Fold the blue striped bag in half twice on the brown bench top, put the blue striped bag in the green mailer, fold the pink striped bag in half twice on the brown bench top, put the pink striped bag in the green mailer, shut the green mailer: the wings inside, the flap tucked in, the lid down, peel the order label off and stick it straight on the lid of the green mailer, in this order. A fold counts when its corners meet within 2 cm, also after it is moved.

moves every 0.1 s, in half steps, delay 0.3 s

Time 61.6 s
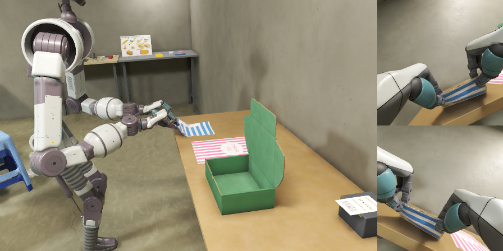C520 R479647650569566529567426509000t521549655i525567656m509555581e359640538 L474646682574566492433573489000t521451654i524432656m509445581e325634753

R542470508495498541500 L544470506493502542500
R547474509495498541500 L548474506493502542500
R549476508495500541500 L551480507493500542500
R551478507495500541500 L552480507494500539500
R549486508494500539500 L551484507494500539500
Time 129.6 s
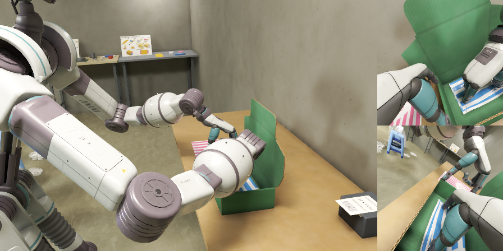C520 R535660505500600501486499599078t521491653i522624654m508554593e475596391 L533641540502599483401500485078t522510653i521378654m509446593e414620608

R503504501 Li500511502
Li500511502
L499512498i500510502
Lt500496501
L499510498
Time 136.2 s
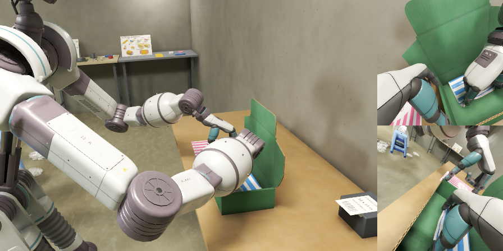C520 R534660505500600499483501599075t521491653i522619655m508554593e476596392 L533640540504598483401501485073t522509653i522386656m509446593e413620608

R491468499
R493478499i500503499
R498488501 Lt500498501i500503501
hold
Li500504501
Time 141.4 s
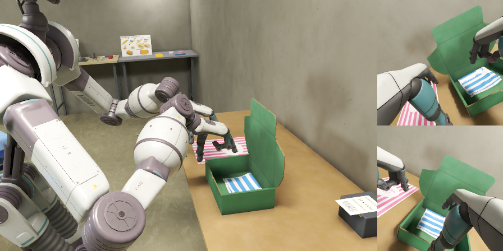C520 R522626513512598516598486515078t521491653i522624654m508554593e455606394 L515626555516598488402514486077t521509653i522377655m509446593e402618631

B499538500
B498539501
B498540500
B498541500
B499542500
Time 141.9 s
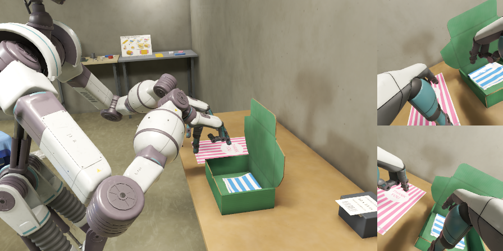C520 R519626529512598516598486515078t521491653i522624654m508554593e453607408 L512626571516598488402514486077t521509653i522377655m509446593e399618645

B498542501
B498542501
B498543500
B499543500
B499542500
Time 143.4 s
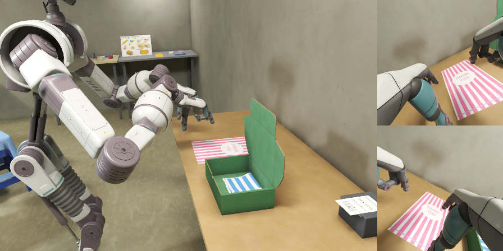C520 R508626591512598516598486515078t521491653i522624654m508554593e441607471 L501626633516598488402514485077t521509653i522377655m509446593e387618709

B499521500
B499518500
B499515500
B500512500
B500509500
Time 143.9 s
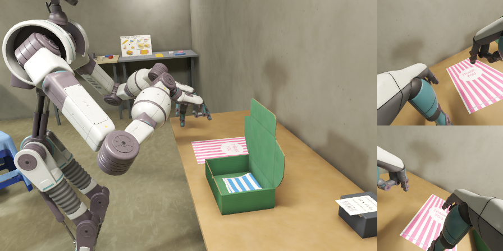C520 R506626602512598516598486515078t521491653i522624654m508554593e440607481 L499626644516598488402514485077t521509653i522377655m509446593e385618718

B500506500
hold
hold
hold
R511508489 L511508489501500502500
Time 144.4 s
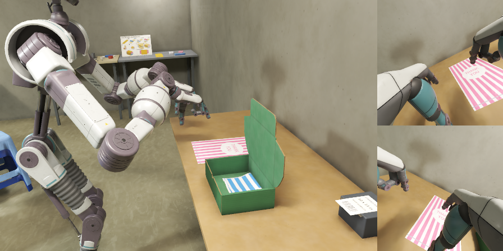C520 R505626607512598516598486515078t521491653i522624654m508554593e439607487 L498626649516598488402514485077t521509653i522377655m509446593e384618724

R522520480499502503500 L524520479
R541536464498502505500 L544536465502502504500
R555548449496502506500 L558548452502502506500
R567556438497502508500 L569556441503502507500
R568560435497504508500e493484473 L573560435502502510500
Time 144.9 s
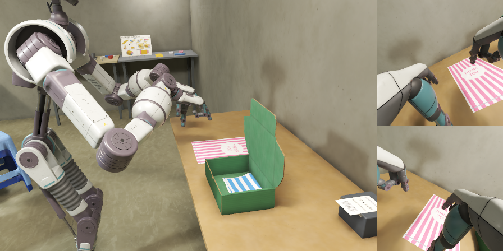C520 R509629603510598515598488514078t521491653i522624654m508554593e438606485 L502630645514598489402512486077t521509653i522377655m509446593e388620720

R570562434497504508500 L573560435501502508500
R570562434496504506500 L574560437503502507500
R567560438496502506500 L570564439502502506500e559502433
R561558443496502506500 L567560442502502506500
R545556458 L548558459502502504500
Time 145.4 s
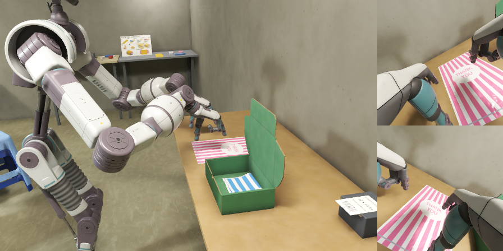C520 R526645587504599511599495512078t521491653i522624654m508554593e436603479 L520645630506599490401504488077t521509653i522377655m509446593e404624702

R526554474499502503500 L527552476501502502500
R509544490 L510544492
R502532499 L502534499
R499520503 L499520503
Re501498497 L501510502
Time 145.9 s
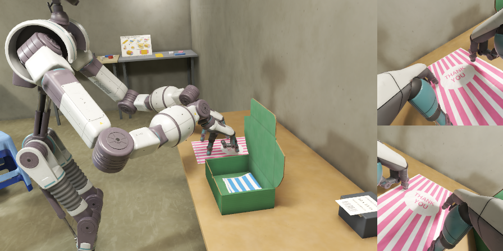C520 R535659577500600509599499511078t521491653i522624654m508554593e436603480 L530659620501600492401501490077t521509653i522377655m509446593e412625691

L500508500
hold
Lt500499500
R496502506 L494506507
R486502514 L485506515
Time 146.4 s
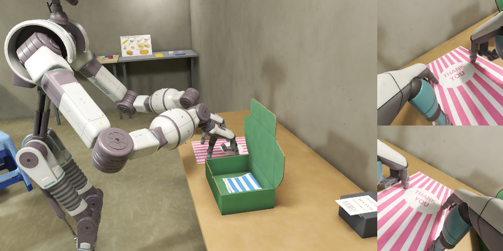C520 R535661577500600509599499511078t522491653i522624654m508554593e436603480 L530660620501600491401500489078t521510653i522377655m509446593e412625691

R473502529 L471506529501498497500t499499500
R461502542499498498500 L457506544
R454502551 L450506551499496498500i499498499e450504551
R453502554499496498500 L449506554t498499500
R453502554t500501501 L449506554i500499499
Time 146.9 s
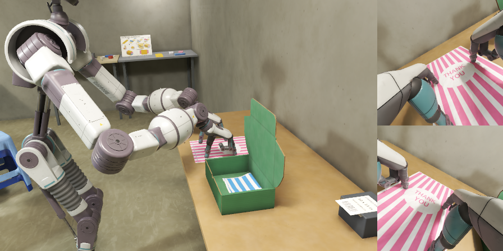C520 R531661582499600509599499512078t521491653i522624654m508554593e435605481 L525660625502600492401501489077t522509653i522377655m509446593e407626695

R453504554 L449506554502498499500
R452504552502498499500 L449506554
R452504552e498516520 L446506553500498500500i500494499
R452504552499496498500 L446506553500498500500i500493498
R453504554499496498500 L448506552500496500500i500493498
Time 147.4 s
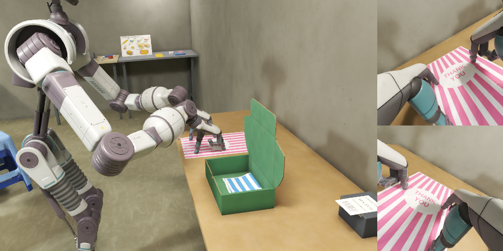C520 R519661595500600509599499514078t521491653i522624654m508554593e434611487 L513660638502600492401501486075t522509653i522380656m509446593e394626708

R457504548t502501500 L454508547t498499501i500498500
R466504538 L462506539i500501500
R478498524 L474500526e474488530
R490486513500498500500t501501501 L487488512
R497474503 L497478503501500497500t498499500
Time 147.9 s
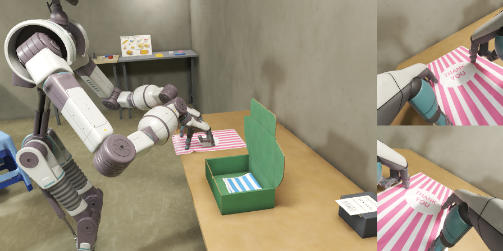C520 R509661606499600509599499516078t521491653i522624654m508554593e434614491 L502660649502600491401500484079t522509653i522374654m509446593e383625716

R500466500t499500500 L500468500t499500500
R497476499 L498476501t501501500
hold
R500498500t500499500 L500498500
hold
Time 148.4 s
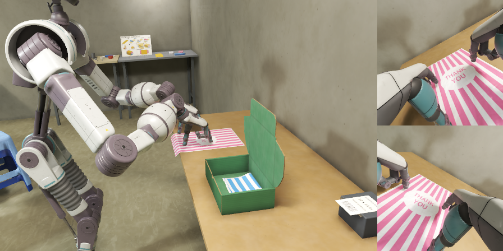C520 R507656608500600509599499517077t522492654i522624654m508554593e435614493 L500656651503600491401502484077t520508653i522375654m509446593e381623721

hold
hold
hold
R483498496502502490500t500502500i500495500 L482498499501500493500t501498500i500506501
R462498492503502481500t500506500i500491500e466508469 L462496496501500482500t501495500i500510501
R436496485506502472500t500509500i500489500 L437496494503500471500t500492500i499512501
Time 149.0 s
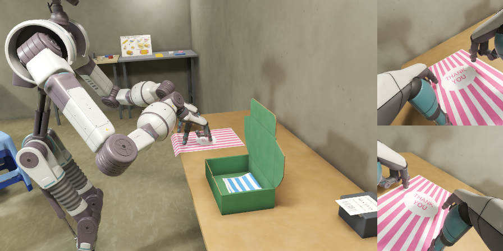C520 R507655608500600509599499517078t521491653i522624654m508554593e435614493 L499655651503600492401502484078t521509653i522375654m509446593e381622721

R423492482507500465500t500510499i500489500 L422492495504502464500t500490500i500512500
R414494481507500460500t500510499i500490500 L415492494506502461500t500490500i500511500e380502524
R416496480507502460500t500510500i500489500e414522453 L418494495506502461500t500490500i500510500e377498516
R423502482506502461500t500511500i500489500e414518460 L425500492503502460500t500490500i500510500e376500504
R434506486507500460500t500511500i500489500e416516465 L434506493503502460500t500490500i500510500e374502489
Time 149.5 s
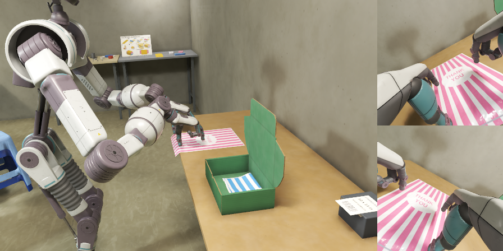C520 R495653605520597513596478515060t522502653i522611654m508554593e420618483 L488653650523597494404522485060t521499654i521390655m509446593e360624725

R448520489508500462500t500511500i500495500e419518473 L446518496503502460500t500491500i500510500e379508474
R460530493510498461500t500510500i500495500e425518481 L460530497503502460500t500491500i500504500e385516457
R471540493510496461500t499500500i500498500e432516487 L471538499502504458500t500502500e386526432
R476542495508496462500t500502500i500493500m500500498e441514494 L477542497503504460500t500498499i500506499m500500499e380538398
R481540495507496465500t500499500i500498500m500500501e454514499 L480540498503504464500t500500499i500502500m500499500e392538385
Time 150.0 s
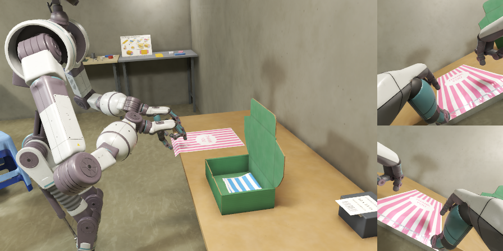C520 R480653602551584520583446512038t522518653i522597654m508554593e401622475 L473653649555584496417554488039t522484654i522405655m509446593e330625722

R483534496507498469500i499500500m500500501e467512505 L480536499501502471500t500495500i500501500e420528401
R486532497506498474500t500505500i500497500m500500501 L483536501502502473500t500495500e454514441
R490532498507498471500t500502500i500501500 L487538501501502471500t500497500i500503499m500500499e494502492
R491538499509496468500t500502500i500498500 L491540499502502469500t500499500i500499500m500501500e536494539
R504532500507496469500i500502500 L507530501502504467500t500499500i500499500e560496551
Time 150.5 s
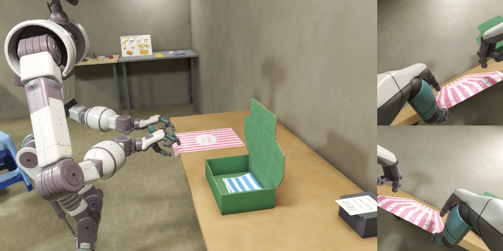C520 R475661601573563527563423510034t521520653i522593654m508554593e390625474 L468661648577564495436576491034t522481653i522407655m509445593e308631701

R528520504506498474500 L528520504501504471500e569506532
R541512505504500479500t500501500 L541510505502502478500
R541508505503500486500 L541508505503500486500
R529502503501500491500 L528502504501500491500
R512500502 L512500502
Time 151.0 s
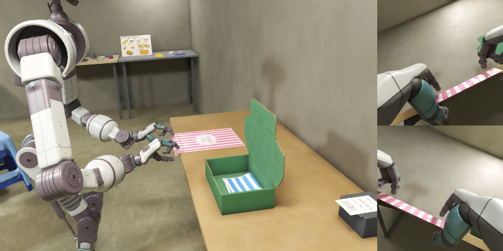C520 R476667601584543532544410506031t521522653i522593655m508554593e390628478 L469667648590543494456590494031t522478653i522407655m509446593e317631708

L501500502500500500500
hold
hold
R498498501t500502500i500498500 L498498501t500498500i500502500
R496496500t500505500i500495500 L496496500t500495500i501505500
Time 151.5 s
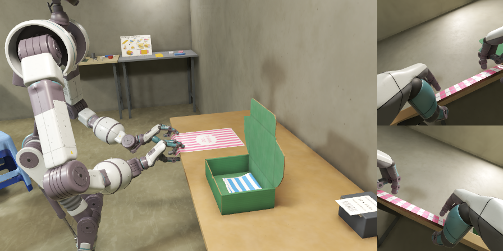C520 R482667602587537532537407505031t521523653i522593655m508554593e393630482 L475667649593537494463593495031t522478653i522407655m509446593e325633708

R493494499 L493494499
R493492499t500504500i501496500 L493494499t500496500i501505500
R493492499t500504500i501496500 L493492499t500496500i500505500
R493494499t500504500i501496500 L494492500
R493496499t500504500i500496500 L493492499t500496500i500504500
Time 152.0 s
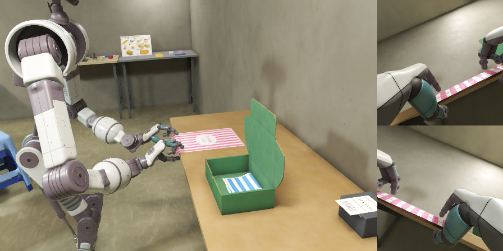C520 R481667602587537532537407505025t522527653i522589655m509554593e392629481 L474667649593537494463593495025t522474653i523411655m509446593e324632708

R494494500t500504500i500496500 L495494498t499496500i500505500
R496492500t500504500i500496500 L495494498t500496500
R497492499t499504500i500496500 L497492499t500496500i501505500
R498492501t499504500i500496500 L497492499t500495500i501505500
R498492501t499504500i500496500 L499492498i501505500
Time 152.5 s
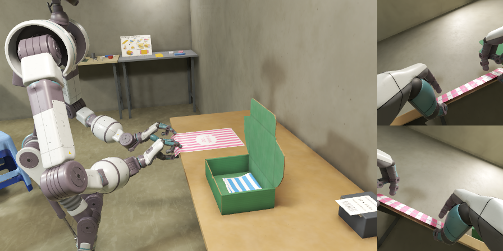C520 R480665602587537532537407505017t522532653i523584655m509554593e392629480 L473665649593537494463593495017t521469653i523418655m509446593e322632709

R498492501t500504500i500496500 L497492499t499496500i500504500
R498492501t500505500i500496500 L497490499t500496500i500504500
R498492501t500505500i500496500 L497492499t500495500i500504500
R498490501t500505500i500495500 L499492498t500495500i500505500
Rt500505500i500495500 Lt500495500i501505500
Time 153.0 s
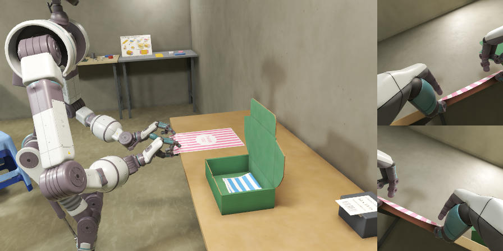C520 R479663602587537532537407505008t521538653i523578655m508554593e391629479 L472663648593537494463593495007t521463653i524424655m509446593e321631709

Rt500505500i500495500 Lt500495500i501505500
Rt500505500i501495500 Lt500495500i501505500
Rt500505500i501495500 Lt500495500i501505500
Rt500505500i501495500 Lt500495500i501505500
Rt500505500i501495500 Lt500495500i501505499
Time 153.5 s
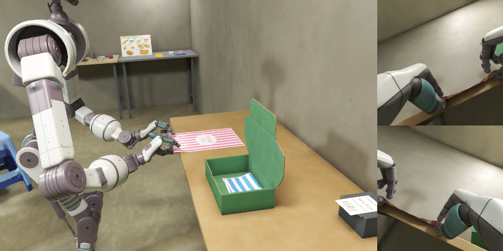C520 R479661602587537532537407505000t521545653i524572655m508554593e391628479 L472661648593537494463593495000t522456653i525430655m509446593e321631709

Rt500505499i501494499 Lt500494500i500505499
Rt500507499i501493498 Lt500496499i500503499
Rt500506498i500495498 Lt501492498i501507498m500500499
Rt501509497i501492497m500500497 Lt501491497i502511497m500500496
Rt501509497m500499496
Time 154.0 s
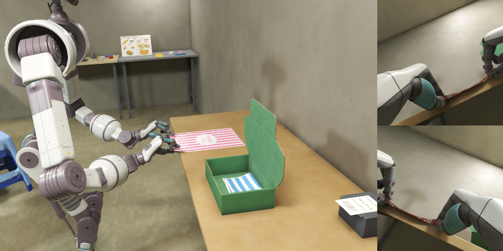C520 R479661602587537532537407505000t521549654i525567656m508554593e391628479 L472661648593537494463593495000t521453655i525435655m509446593e321631709

Li501510497m500500496
Rm500500496 Lm500500496
R503496501499500503500m500500496 L503496501501500502500m500500496
R507486501498500510500m500500496 L507486501499498509500m500500496
R513472501497500519500m500500496 L514474503497498519500m500500496
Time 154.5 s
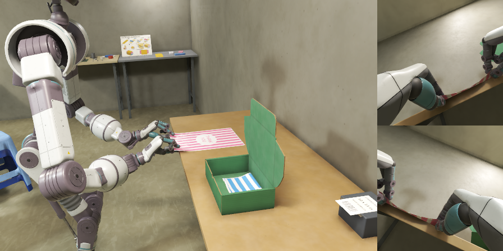C520 R479661602587537532537407505000t521550654i525568656m509554589e391628479 L472661648593537494463593495000t521453654i526435655m509446589e321631709

R524458501496500528500m500500496 L520462502494498528500e456516445
R529450503495498530500m500501497 L521456504496498532500m500499497e446528410
R523458503496498528500m500501498 L519458505496500528500e465524426
R516466502497498523500 L516462502496500521500e499508481
R517470504498500520500t501508498i501492498 L519464503497500519500e535490544
